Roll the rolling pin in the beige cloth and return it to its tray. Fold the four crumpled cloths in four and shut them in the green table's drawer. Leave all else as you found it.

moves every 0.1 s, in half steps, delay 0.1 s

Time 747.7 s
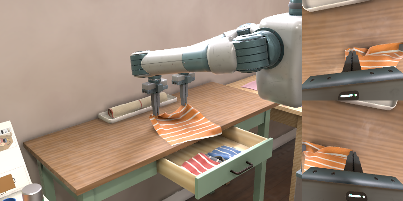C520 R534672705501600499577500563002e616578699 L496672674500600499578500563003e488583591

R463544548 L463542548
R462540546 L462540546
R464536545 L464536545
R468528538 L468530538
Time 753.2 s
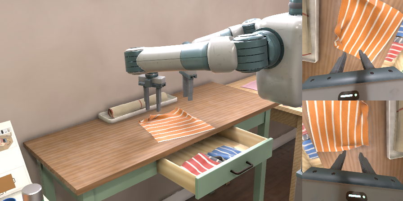C520 R541663706500600501465499594052e623573703 L494663667500600500585500447052e483578585

R543496471499456498500 L519494454500546500503e482492470
R543496471500456500500 L520496451500544500500e482492470
R538496475500462500500 L516496459500538500500
hold
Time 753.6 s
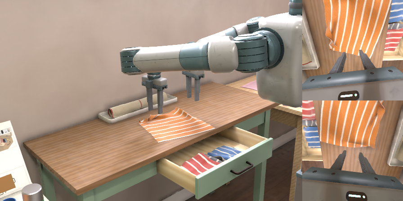C520 R548662701500600500443500582052e629571706 L497662660500600500569500427055e479576579

hold
R503498497 L503498495
hold
hold
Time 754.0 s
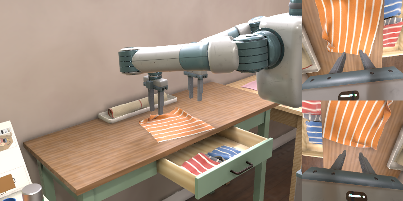C520 R550662700500600500437500578052e632571706 L497662658500600500563500422055e478576576

hold
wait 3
R500500500 L499500503
hold
hold
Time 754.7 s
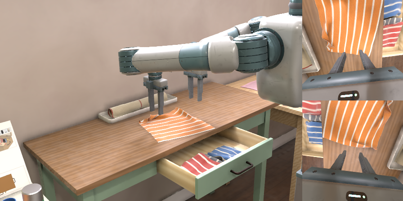C520 R550662700500600500438500578052e632571706 L497662658500600500563500423055e478576576

hold
hold
R499508490 L493508504500506500500
R496520480500502500500 L485522511500510500500
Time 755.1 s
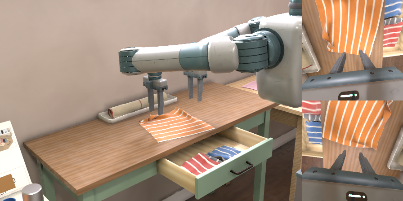C520 R550662700500600500438500578052e632571706 L497662658500600500563500423055e478576577

R493538466500504500500 L471540520500518500500
R490552457500506500500 L464552526500524500500
R492558456500506500500 L463558527500528500500
R494560462500506500500 L469558521503528501500
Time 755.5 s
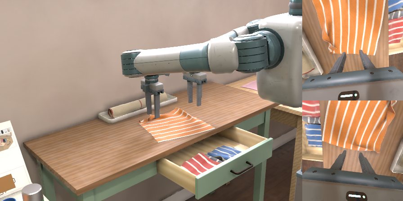C520 R548669695500600500439500579052e630575705 L492669661501600499555499417055e480579579

R496556474500506500500 L480556515503524501500
R499554484e481530487 L490556508503520501500
R502550493e484528489 L497552503
R503548497 L500550500
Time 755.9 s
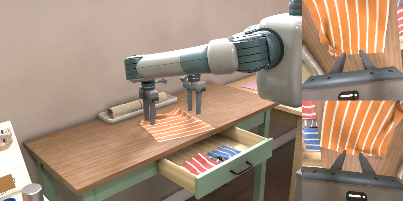C520 R547678691500600500442501581052e627581703 L489678664500600500544500410055e483585582

R501540497501502502500 L502540499
R501530497 L501530497
R501518497 L501518497
hold
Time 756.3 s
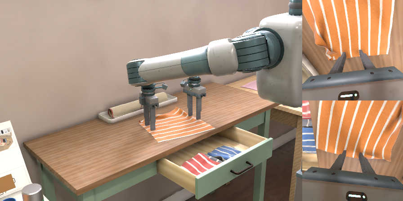C520 R547685691500600500442500582052e626584702 L489685664500600500542500409055e485589583

hold
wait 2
R502502499 L501500497
R502504499 L501504497
R502506499 L501506497
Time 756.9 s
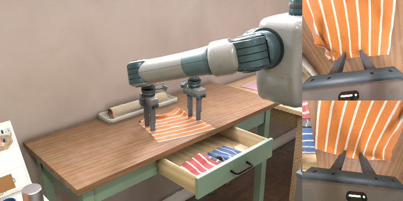C520 R547686691500600500442500582052e626585702 L489686664500600500542500409055e485590583

R501506497 L502508499
R501508497 L502508499
R501508497 L502508499500500500497
R502508499 L501508497500500500509
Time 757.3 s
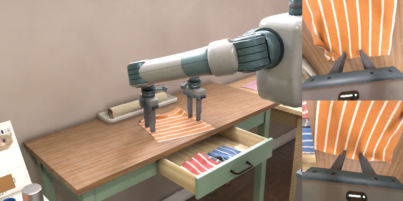C520 R547687691500600500442500582052e626586702 L489687664500600500542500409055e485591583

R502508499500500500495 L501506497500500500495
hold
R502508499500500500495
R504506499
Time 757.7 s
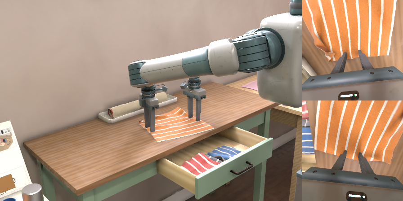C520 R547687691500600500442500582048e625586701 L489687664500600500542500409047e486591584

R504506499500500500492 L501506497500500500493
hold
R502504499
hold
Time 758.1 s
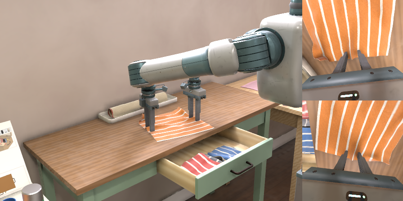C520 R547687691500600500442500582040e625586701 L489687664500600500542500409040e486591584

R502506499500500500494 L501506497500500500493
hold
R504506499500500500493 L503504497500500500493
R502504499
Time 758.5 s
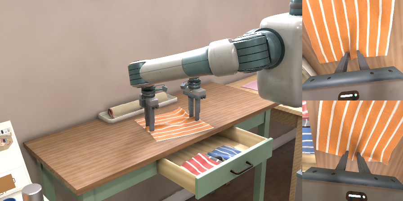C520 R547687691500600500442500582034e625586701 L489687664500600500542500409034e486591584

R504504499500500500493 L503506497500500500493
hold
R504506499500500500493 L501506497500500500493
hold
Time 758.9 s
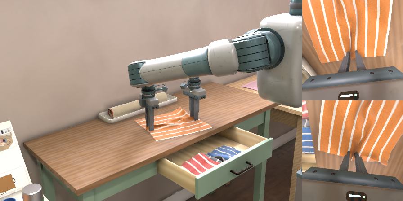C520 R547687691500600500442500582020e625586701 L489687664500600500542500409020e485591584

R502506499500500500495 L502504499500500500495
hold
R502506499500500500497 L503508497
hold
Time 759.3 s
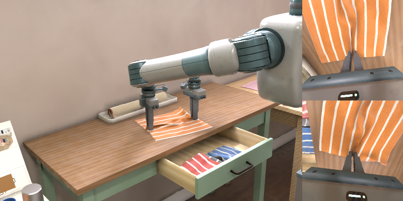C520 R547687691500600500442500582008e625586701 L488687664500600500542500409010e486591584

R504504499500500500506 L503506497499500498497
hold
R504506499
R504506499500500500497
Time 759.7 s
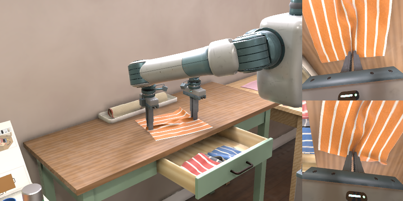C520 R547687691500600500442500582007e625586701 L489687664500600500542500409008e486591584

hold
R504506499500500500505 L503506497
hold
hold
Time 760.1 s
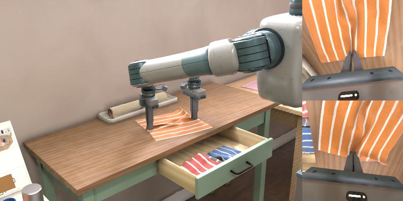C520 R547687691500600500442499582006e625586702 L489687664500600500543500409008e486591584

R504506499500500500495
hold
hold
R502504499
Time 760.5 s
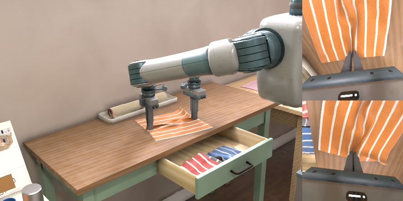C520 R547687691500600500442500582002e625586702 L489687664500600500542500409008e486591584

hold
R502506499
hold
hold
hold
hold
hold
hold
hold
hold
R504504499
hold
hold
R502506499
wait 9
R504504499
hold
R502506499
hold
hold
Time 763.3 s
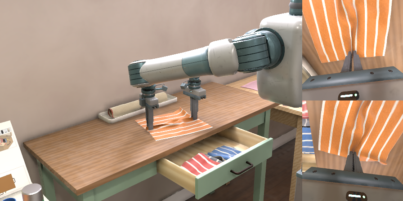C520 R547687691500600500442500582002e625586702 L489687664500600500543500409008e486591584

hold
hold
hold
R504504499
hold
R502506499
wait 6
R504504499
hold
R502506499
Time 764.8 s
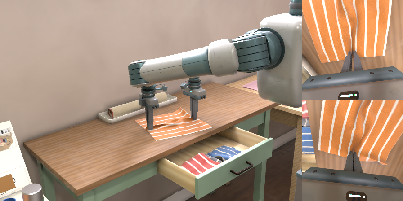C520 R547687691500600500442500582002e625586701 L489687664500600500543500409008e486591584

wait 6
R504504499
hold
hold
hold
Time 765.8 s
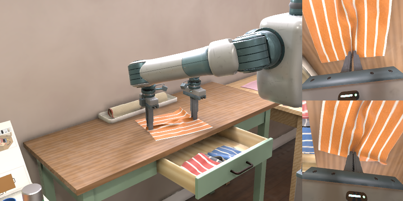C520 R547687691500600500442499582002e625586702 L489687664500600500543500409008e486591584

R504490501 L504492492
R507472502499498498500 L507474489500496500500
R511446503 L513450481502494499500
R516424499500496500500 L518428477502490499500
R520414496500496500500 L522414472502490499495
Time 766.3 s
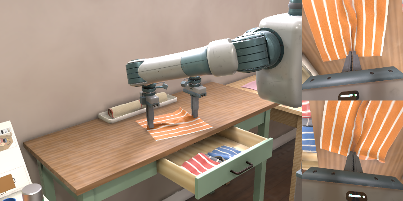C520 R548682692500600500442500581002e626585702 L489683663500600500544500410004e484589582

R523414493 L527414468500490500500
R524420490497496499500e520452515 L529420465500490500500e477456476
R525426487 L530426463498490501500
R527430485 L533430460498490501500
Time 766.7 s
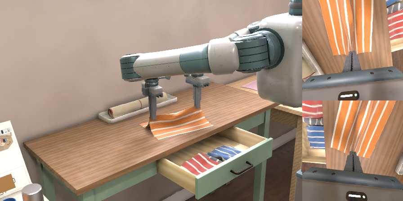C520 R552669691500600500440500580002e631577706 L493669658500600501549501413003e479582576

R529434480500498500500 L536434457497490499500
R532436477500498500500 L539436453499490498500
R535438472 L545438450499490498500
R540440468499498498500 L548440446500492500500
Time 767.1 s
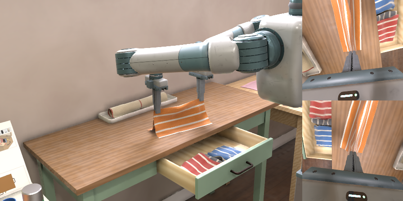C520 R556658688500600500439500579002e636570708 L499659652500600501554501416003e476576571

R541442465500498500500 L551444443500492500500
R544446462 L554448440497492499500e487474475
R547450457500498500500 L557450437497490499500e487472473
R548452453499496498500 L560452434497490499500e491476478
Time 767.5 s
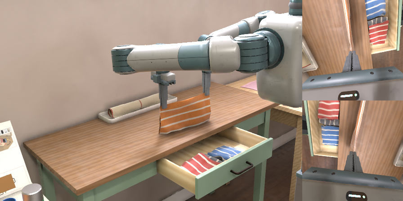C520 R562650683500600500438500579002e641565709 L507650643500600501558501418003e473572566

R549458450 L562458431500490500500e490476476
R544466456 L554464440500492500500e491482480
R536476463e513484502 L545474452
R524484475 L529484467497496499500
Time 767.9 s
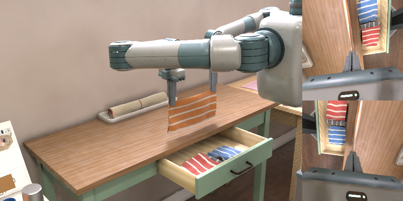C520 R570643675500600500437500578002e645560710 L516643633499600501562501421003e471567561

hold
hold
hold
hold
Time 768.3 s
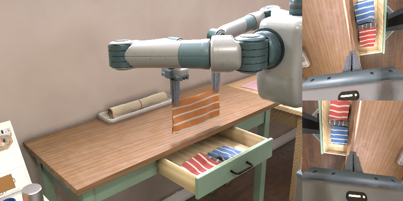C520 R572642673501600500437501578002e646559710 L519642630500600500563500422003e471566561

hold
hold
hold
hold
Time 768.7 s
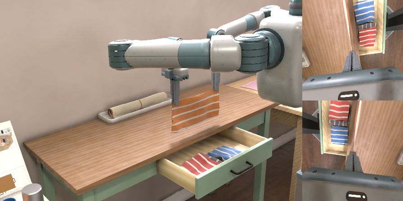C520 R572642673501600500437501578002e646559710 L519642630500600500563500422003e471566561

hold
hold
hold
hold
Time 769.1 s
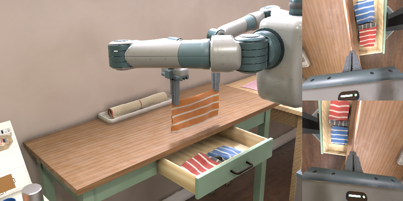C520 R572642673501600500437501578002e646559710 L519642630500600500563500422003e471566561

hold
hold
hold
hold
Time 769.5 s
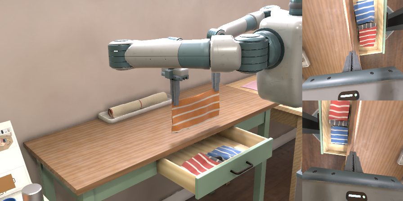C520 R572642673501600500437501578002e646559710 L519642630500600500563500422003e471566561

hold
hold
hold
hold
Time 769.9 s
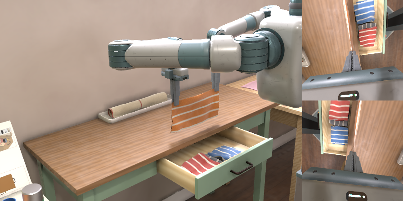C520 R572642673501600500437501578002e646559710 L519642630500600500563500422003e471566561

hold
hold
hold
hold
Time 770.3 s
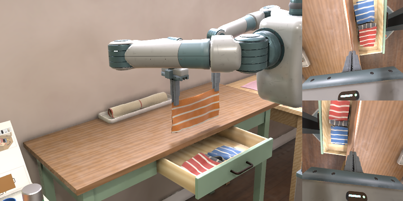C520 R572642673501600500437501578002e646559710 L519642630500600500563500422003e471566561

hold
hold
hold
hold
hold
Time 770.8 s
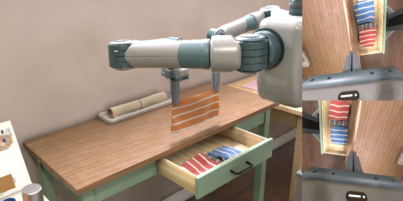C520 R572642673501600500437501578002e646559710 L519642630500600500563500422003e471566561

hold
R515502482 L515502482
R531506465 L529504465
R547512445 L545510445
R554516434 L554514434
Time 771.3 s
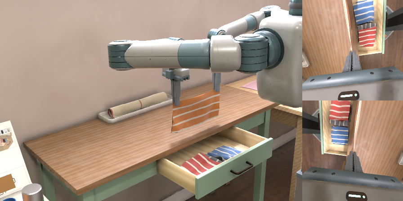C520 R573642672501600500437501578002e647559711 L520642628500600500563500422003e471566560

R552520434 L553522436
R545524443 L545526445
R534528457 L532530458
R524530471 L522530472
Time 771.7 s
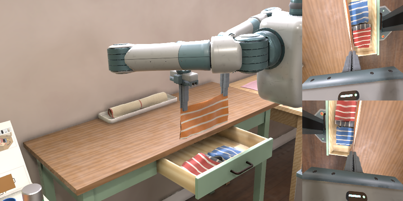C520 R581645662500600500437500578002e648562711 L528646619500600500563501422003e470569558

R513534483 L514532485
R503536495501498502500 L503534497
R488536514e497520499 L490536514
R475534531e496512499 L476534529
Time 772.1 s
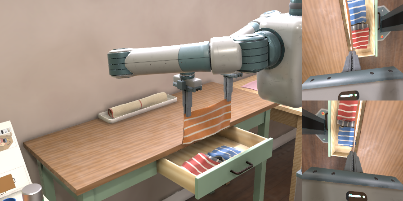C520 R584651658501600500437501578002e648566711 L531651615500600500563500422003e470573557

R466528543 L468528542
R463520548 L461518549
R459510549 L460510551
R460508551 L460508551
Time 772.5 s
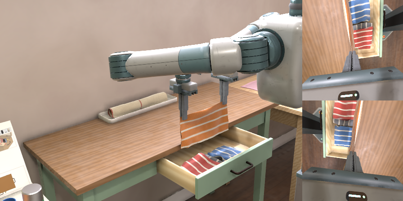C520 R579656664500600500437500577002e647568711 L526656621500600500563499422003e471576559

R461510549498500501500 L462510550500500500500
R463514548497500499500 L461516549497500499500e507498523
R463520548495500497500 L462520546495500497500e511506528
R462524546494500496500 L464524545494500496500e511508528
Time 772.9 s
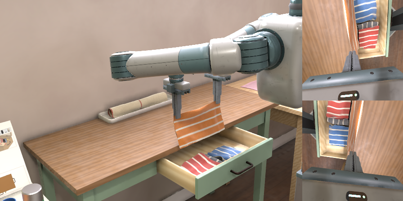C520 R573658672501600499437501577002e645569710 L520658630501600499563499422003e472576561

R466528543492500494500 L466528543494500494500e514516531
R467530540492500494500 L468530542491500492500
R469532540491500492500 L469532540491500492500
R469534540491500492500 L471534539491500492500
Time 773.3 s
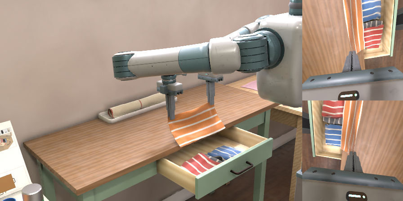C520 R567662680504600494437507577002e641571709 L514662637504600495563493422003e474578566

R471536539491500492500 L468536538491498492500
R470538537489500493500 L470536537489500493500
R470538537489500493500 L470538537489500491500
R470538537489500491500 L472536537489500491500
